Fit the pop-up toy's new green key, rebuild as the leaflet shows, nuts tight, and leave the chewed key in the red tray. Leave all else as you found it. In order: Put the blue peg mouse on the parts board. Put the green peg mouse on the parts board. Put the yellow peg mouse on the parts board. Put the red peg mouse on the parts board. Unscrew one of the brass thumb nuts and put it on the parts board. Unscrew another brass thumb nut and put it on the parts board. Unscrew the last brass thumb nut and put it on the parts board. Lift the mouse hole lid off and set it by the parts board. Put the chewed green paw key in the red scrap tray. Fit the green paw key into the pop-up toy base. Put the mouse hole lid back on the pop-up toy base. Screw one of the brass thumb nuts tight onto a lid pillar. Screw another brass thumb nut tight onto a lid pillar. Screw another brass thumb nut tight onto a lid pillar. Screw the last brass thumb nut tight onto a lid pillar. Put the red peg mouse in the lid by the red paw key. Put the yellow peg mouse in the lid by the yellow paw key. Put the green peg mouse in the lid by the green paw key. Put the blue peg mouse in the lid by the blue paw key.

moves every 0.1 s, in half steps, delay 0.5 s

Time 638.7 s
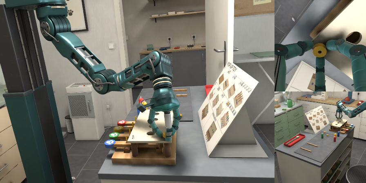C516 R515589421500600500483500598028t500476652i519511652m481511652e460553474

R503500500501620501500t500507497m509495495
R503500500500624500500t500508496i491495496m510494495
R500500500499624501500t500509496i490494495
R500500500500618503500
R500498500500602503500m510494494
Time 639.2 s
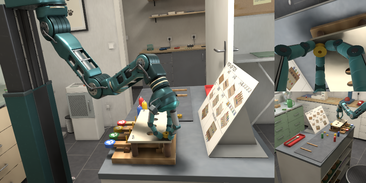C516 R515589421500600500452500588021t500480652i516509652m484509652e457556473

R500498500499588501500m510493494
R500498500500574500500t500506498i494496497m507496497
R497498500500544500500t500501500i498499500m502499500
R497498500501506501500t500499500i501500500m499500500
R499500501501464501500t500499500i501501500m499501500
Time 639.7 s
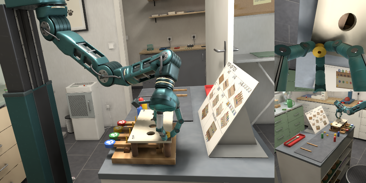C516 R515589421501600500555499584019t500480652i515509651m485509652e469542471

R499500501500434500500t500498499i502501499m499501499
R499500501499416499500t500497499i502501499m498501499
R500500500500400500500m498501500
R500502500500386500500t500498500
R497502500500380500500t500500501i502501501m497502501
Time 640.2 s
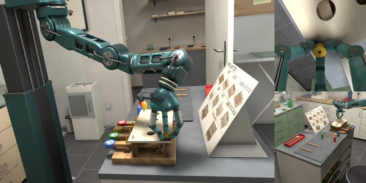C516 R515589421500600500588500547022t500479652i516509652m484509652e475527466

R497500500499378499500t500501501i499500501m501499501
R499498499499378499500t500503501i498499501m503498501
R499500499499390499500t500504500i497498500
R499500499500432500500t500505500i496498500m504498500
R500500500500474500500t500505500i499500500
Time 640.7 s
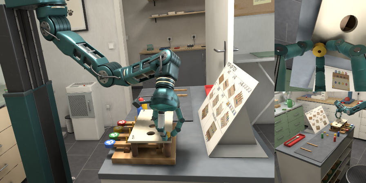C516 R515589421500600501529499596027t500476651i518511651m482511652e466546473

Rt500502499i496497498m505497497
Rt500505497i491495495m510494495
Ri490494495
R500500500i491495496
R500500500501532499500m508496496
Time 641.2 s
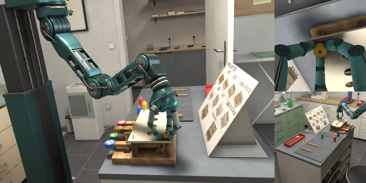C516 R515589421500600500439500579023t500479652i517510653m484509653e456556473

R500500500501578499500t500505498
R500500500500610500500
R500500500500622503500
R500500500500624503500t500507497i491495495m510494495
R500500500499622501500t500508497i490494495m511494494
R500498500499612501500t500508496i489494494m512493493
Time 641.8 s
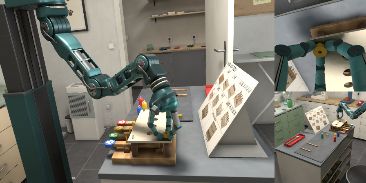C516 R515589421500600500444500583020t500480652i516509652m485509652e456556473

R500498500500596500500
R500498500500588500500t500507497i491494496m511494495
R497498500500562500500t500503499i496497498m505497498
Rt500500501i501500500m499500500
R499498501500482500500t500499500
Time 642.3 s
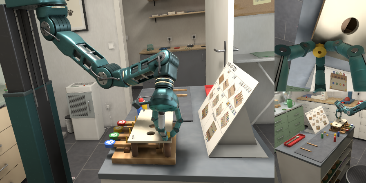C516 R515589421500600500545499589020t500481652i516509652m485509652e468544472

R499500501500444500500t500498500i501501500m499501500
R499500501500424500500t500497500i501501500m499501500
R500500500500406500500t500497500i503502500m498501500
R500502500500390500500m498501499
R499502501500380500500t500500499
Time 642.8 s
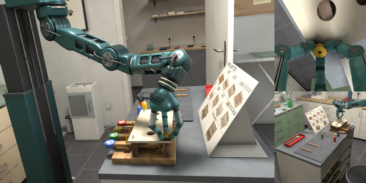C516 R515589421500600500589500546021t500480652i517510652m484509653e475527466

R497500500500378500500t500501501i500500501m501499500
R497500500499378499500t500504500i497498500m504498500
R499500499499380499500i496498500
R499500499499414499500t500505500i495497500
Rt500502499i497499499m503499499
